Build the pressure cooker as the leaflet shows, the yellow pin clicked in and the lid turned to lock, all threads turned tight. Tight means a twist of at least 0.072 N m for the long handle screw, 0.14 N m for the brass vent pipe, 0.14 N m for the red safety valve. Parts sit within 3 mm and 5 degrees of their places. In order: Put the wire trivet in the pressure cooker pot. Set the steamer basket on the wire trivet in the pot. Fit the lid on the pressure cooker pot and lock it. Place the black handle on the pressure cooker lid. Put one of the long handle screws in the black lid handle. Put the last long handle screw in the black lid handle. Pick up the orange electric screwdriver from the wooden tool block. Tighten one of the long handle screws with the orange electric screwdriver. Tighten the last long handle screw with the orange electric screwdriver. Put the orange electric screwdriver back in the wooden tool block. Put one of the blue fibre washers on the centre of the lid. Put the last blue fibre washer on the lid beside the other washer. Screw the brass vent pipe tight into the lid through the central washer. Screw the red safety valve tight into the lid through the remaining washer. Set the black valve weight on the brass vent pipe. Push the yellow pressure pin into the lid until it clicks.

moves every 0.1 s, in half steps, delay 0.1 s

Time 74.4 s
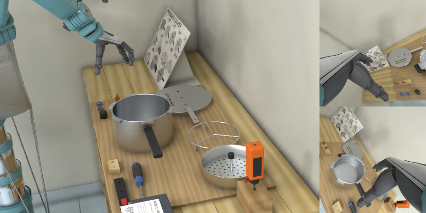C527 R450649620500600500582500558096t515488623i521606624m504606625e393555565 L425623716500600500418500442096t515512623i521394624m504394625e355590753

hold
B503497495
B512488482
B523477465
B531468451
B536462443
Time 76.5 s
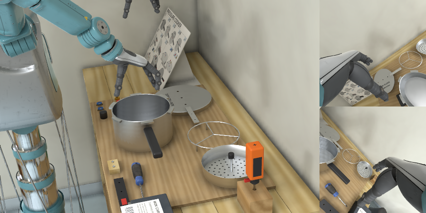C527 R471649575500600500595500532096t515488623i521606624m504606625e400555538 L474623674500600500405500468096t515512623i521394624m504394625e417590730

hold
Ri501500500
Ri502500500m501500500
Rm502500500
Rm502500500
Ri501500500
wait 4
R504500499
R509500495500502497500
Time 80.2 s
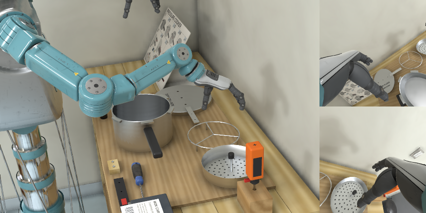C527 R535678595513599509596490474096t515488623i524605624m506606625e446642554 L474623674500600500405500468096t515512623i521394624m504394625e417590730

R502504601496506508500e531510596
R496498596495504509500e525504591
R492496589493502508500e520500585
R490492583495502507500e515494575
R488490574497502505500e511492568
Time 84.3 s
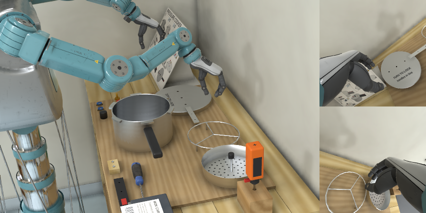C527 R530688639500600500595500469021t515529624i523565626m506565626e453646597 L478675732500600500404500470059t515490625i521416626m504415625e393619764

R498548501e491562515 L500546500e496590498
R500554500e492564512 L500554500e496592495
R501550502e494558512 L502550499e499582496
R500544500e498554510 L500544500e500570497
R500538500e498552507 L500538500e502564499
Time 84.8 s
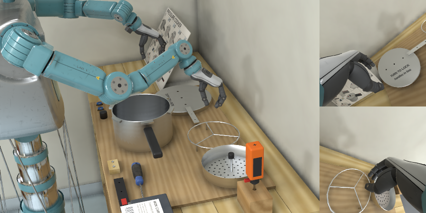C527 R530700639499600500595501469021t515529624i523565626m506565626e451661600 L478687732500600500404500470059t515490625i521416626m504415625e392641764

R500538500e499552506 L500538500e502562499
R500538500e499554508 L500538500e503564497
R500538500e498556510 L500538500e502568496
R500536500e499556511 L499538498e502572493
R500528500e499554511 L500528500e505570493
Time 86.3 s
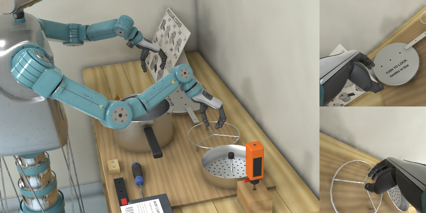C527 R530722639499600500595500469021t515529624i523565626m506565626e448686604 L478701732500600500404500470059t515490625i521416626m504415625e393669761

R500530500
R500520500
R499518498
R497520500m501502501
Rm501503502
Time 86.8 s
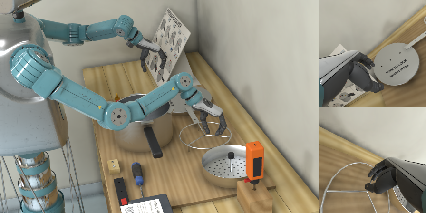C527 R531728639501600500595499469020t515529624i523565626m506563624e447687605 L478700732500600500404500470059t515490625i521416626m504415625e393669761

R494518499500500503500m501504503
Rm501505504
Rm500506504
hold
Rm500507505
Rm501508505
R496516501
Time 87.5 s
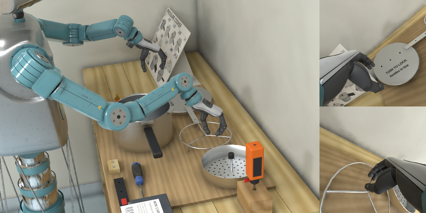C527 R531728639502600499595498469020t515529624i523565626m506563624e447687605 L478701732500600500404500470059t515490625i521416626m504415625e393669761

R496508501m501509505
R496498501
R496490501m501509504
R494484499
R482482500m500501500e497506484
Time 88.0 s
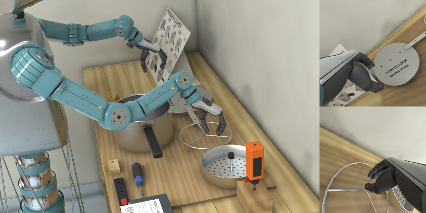C527 R530726640500600499595500469024t515529624i523565626m507571628e447687605 L478701732500600500404500470059t515490625i521416626m504415625e393669761

R470484501500498500500m499495498e496510473
R467490501m499494497e494510471
R473494501e495508478
R483498501e499502486
Rm500499499e504498489
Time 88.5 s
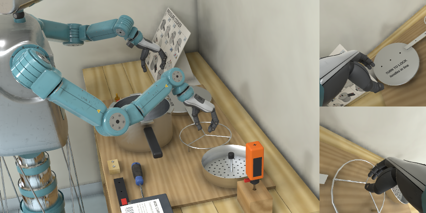C527 R523723640500600499595500470022t515528624i523565626m506566626e446689599 L478701732500600500404500470059t515490625i521416626m504415625e393669761

hold
hold
R500498500
hold
hold
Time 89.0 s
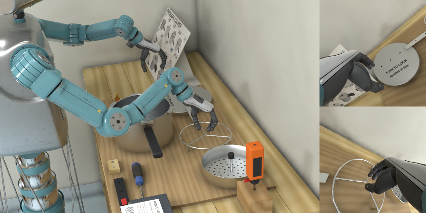C527 R523723640500600499595500470022t515528624i523565626m506565625e446689598 L478701732500600500404500470059t515490625i521416626m504415625e393669761

hold
R500514500
R502526499
R502528499
R501522502
R498516501
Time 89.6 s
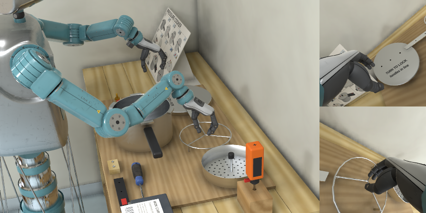C527 R523727639500600499595500470022t515528624i523565626m506565625e445690598 L478701732500600500404500470059t515490625i521416626m504415625e393669761

R498514501
hold
R500504500
Ri501501499
hold
hold
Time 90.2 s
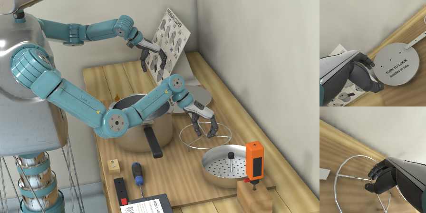C527 R523730640500600499595500470022t515528624i524565626m506565625e445690598 L478701732500600500404500470059t515490625i521416626m504415625e393669761

hold
R500502500
Rt500503500i499499501m500498501
Rt500505500i499497501m500496501
Rt500505500i500496500m500495500
Rt500505500i500494500m500494500
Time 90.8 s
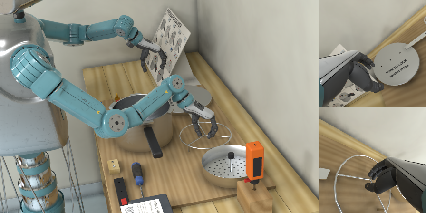C527 R523730640500600499595500470019t515531624i524565626m506564626e445690598 L478701732500600500404500470059t515490625i521416626m504415625e393669761

Rt500505500i500493500m500494500
Rt500504500m500494500
Rt500505500i500493500m500494500
Rt500505500i500493500m500494500
Rt500505500i500493499m500495499
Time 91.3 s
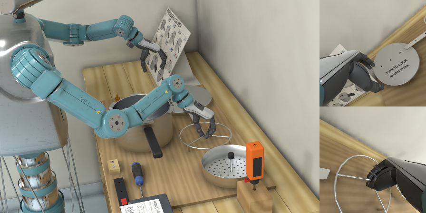C527 R523730640500600499595500470004t516537625i524557626m506555626e445690598 L478701732500600500404500470059t515490625i521416626m504415625e393669761

R500492500t500501500i499497499m500498499
R500484500t500507497i499496498m500496497
R502480499t501512495i498495498m499495497
R500484500
R500488500t501513496i498494498m499494498
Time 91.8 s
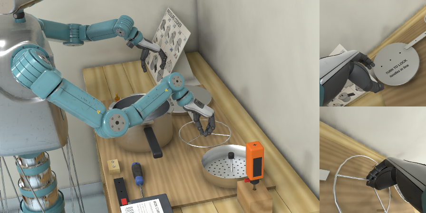C527 R523728640500600499595500470000t515540624i524552626m507552625e445690598 L478701732500600500404500470059t515490625i521416626m504415625e393669761

Rt501513496i498492497m500493497
Rt501514495i498491497m500492497
Rt501515494i498491496m500492495
hold
hold
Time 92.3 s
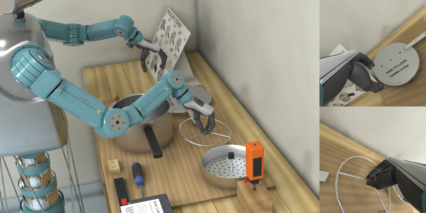C527 R523726640500600499595500470000t515541624i524552626m507552626e446690598 L478701732500600500404500470059t515490625i521416626m504415625e393669761

hold
R500474500
R500446500
R500418500
R500404500
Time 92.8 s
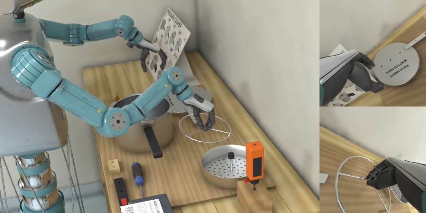C527 R523721640500600500595500470000t515541624i524552625m507552625e447689598 L478701732500600500404500470059t515490625i521416626m504415625e393669761

R501394502e536456497
R497392503e542448492
R485394504500492500500e533456494
R469406510501484502500t502515494i498493497m498492496e520470496
R450434512500474503500
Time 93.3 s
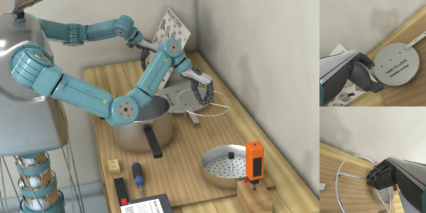C527 R522694640500600500596499472000t515541624i524552625m507552625e455678597 L478701732500600500404500470059t515490625i521416626m504415625e393669761

R436464516498466501500
R430488518500462500500
R428498520500462500500
R428502520500462503500
R428502520500462503500
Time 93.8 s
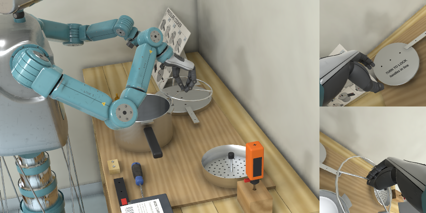C527 R505684645501600500600499501000t516542624i524552625m506552625e453681593 L478701732500600500404500470059t515490625i521416626m504415625e393669761

R430500518501464502500
R430500518500464500500
R428500520498462501500
R430500521500462503500e495506484
R431500520501462502500e507492471
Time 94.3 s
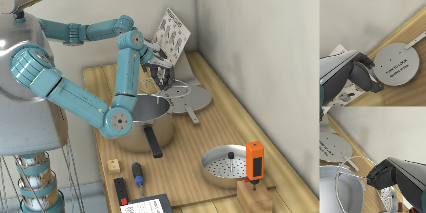C527 R486684650501600499594500535000t516542624i524552625m506551625e449686591 L478701732500600500404500470059t515490625i521416626m504415625e393669761

R430500518501464502500e512484464
R434502517501466502500t501507497i498493498e515478467
R441506517501470502500e515476467
R462520510500480503500t501508497i498493498e508484468
R483528504500490503500m500498499e497498474
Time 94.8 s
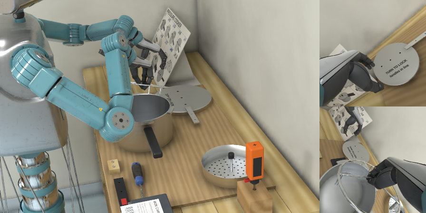C527 R468685654501600500577500563000t516547622i524551625m505547622e452682582 L478701732500600500404500470059t515490625i521416626m504415625e393669761

R494522502500496500500e493504485
R498510501
hold
hold
hold
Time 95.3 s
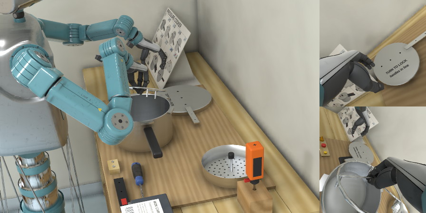C527 R466690655500600499574500567000t516547622i525551626m505547623e451682579 L478701732500600500404500470059t515490625i521416626m504415625e393669761

hold
hold
R500522500500504500500
R497548500500510500500
R496572498500516500500
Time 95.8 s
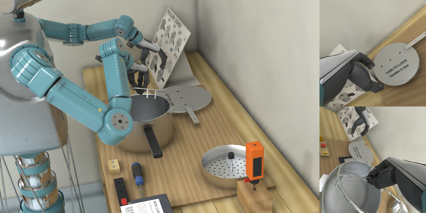C527 R466691655500600499575500566000t516547622i525551626m505547623e450683578 L478701732500600500404500470059t515490625i521416626m504415625e393669761

R496584498500518500500
R497584497500516500500
R499572498500512500500
R500552500500508500500
R498534501
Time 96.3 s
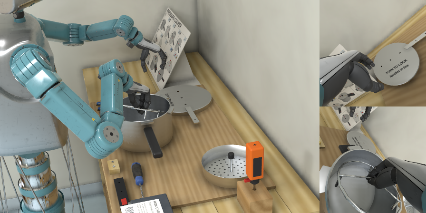C527 R465711655500600499583501555000t516547622i525551626m505547623e441691574 L478701732500600500404500470059t515490625i521416626m504415625e393669761

R500524500
R499520498
R499518498
R500518500
R500518500
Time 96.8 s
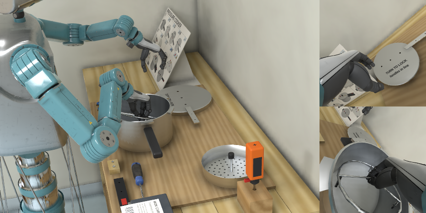C527 R465719654500600499584501554000t516547622i525551626m505547623e438693572 L478701732500600500404500470059t515490625i521416626m504415625e393669761

R500518500
R500518500
R500518500
R500518500
R500520500
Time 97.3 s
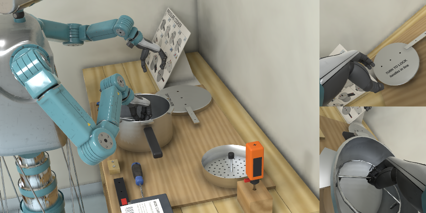C527 R465724655500600499584501554000t516547622i525551626m505547623e436694571 L478701732500600500404500470059t515490625i521416626m504415625e393669761

R500520500
R500518500
R500516500
R500514500t500506497i498495497
R500510500t500502499i499498499m500499500
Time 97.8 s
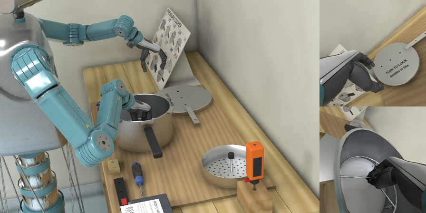C527 R465729655500600499584501554000t516547622i524551626m505547623e434695570 L478701732500600500404500470059t515490625i521416626m504415625e393669761

Rt500499500i500501500m500501500
Rt500498500i500501500m500502500
Rt500498500i500501500m500502500
Rt500497500i500502500m500503500
Rt499490501i500508500m500510501
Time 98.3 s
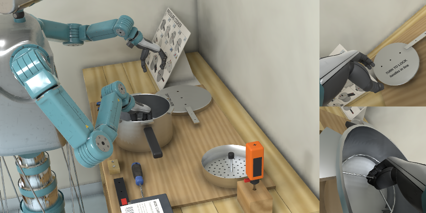C527 R465730654500600499584501554000t517546622i525554626m505548623e433696570 L478701732500600500404500470059t515490625i521416626m504415625e393669761

Rt499489502m501511502
Ri499505499m501510502
Rt499495502
Rt499497501i499500500
Rm500502501
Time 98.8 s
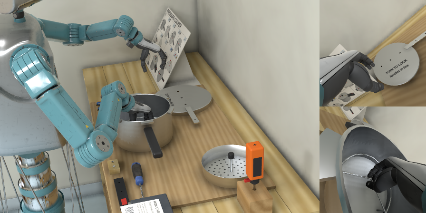C527 R465730655500600499584501554011t515535624i524561625m506560625e433696570 L478701732500600500404500470059t515490625i521416626m504415625e393669761

Rt500499500
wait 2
R500496500e507496497
R500492500t500502500i500496499m500498500
R500492500t500504500i500494500m500495500
Rt500504500
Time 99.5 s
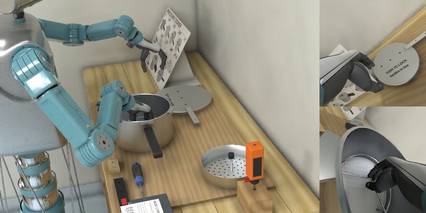C527 R465729655500600499584501554012t515534624i524561626m506561626e434695570 L478701732500600500404500470059t515490625i521416626m504415625e393669761

Rt500504500i500495500m500494500
Rt500504500i500493499m500494499
Rt500504500m500494499
Rt500502500i500498500m500496500
Rt500505498i499498499m500499499
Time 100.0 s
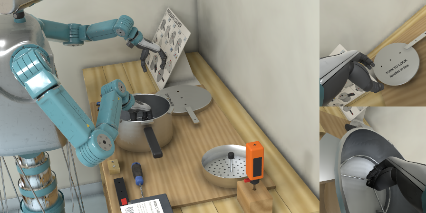C527 R465729655500600499584501554000t515538625i525553626m506553625e435695570 L478701732500600500404500470059t515490625i521416626m504415625e393669761

Rt501512496i498495498m500497498
R500500500t502516494i497493497m499495496
Ri498493497
Ri498491497m499493497
Rt501509497i499493498m500495499
hold
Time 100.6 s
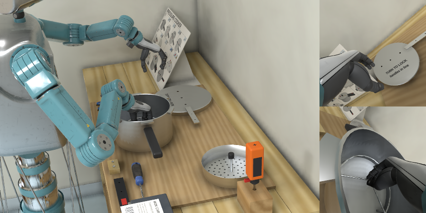C527 R465729655500600499584501554000t515541624i524552626m505552625e435695570 L478701732500600500404500470059t515490625i521416626m504415625e393669761

Rm500496498
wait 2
R502500499500492500500
R503498500502486499500
R503498500502484499500
R503498500500484500500
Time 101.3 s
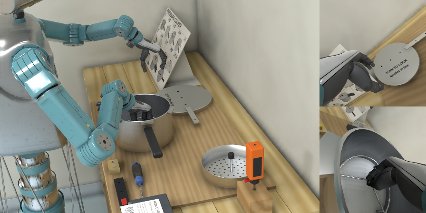C527 R465729655500600499581500558000t515540624i524552626m506552625e435694569 L478701732500600500404500470059t515490625i521416626m504415625e393669761

R503500500498482501500
R503500500500484500500t501508497i498496498m500497498
R502500499500490500500t500503499i499499499m500499499
Rt500499500i500501500m500501500
Rt500499500m500501500
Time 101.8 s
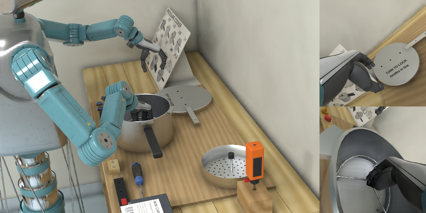C527 R466729654500600499573500569000t515539624i524552626m506553625e437692566 L478701732500600500404500470059t515490625i521416626m504415625e393669761

Rt500498500i500502500m500502500
Rt500498500i500502500m500503500
Rt500494500i500507500m500506500
Rt500495500i500507500m500506500
Rt500497500
Ri500502500
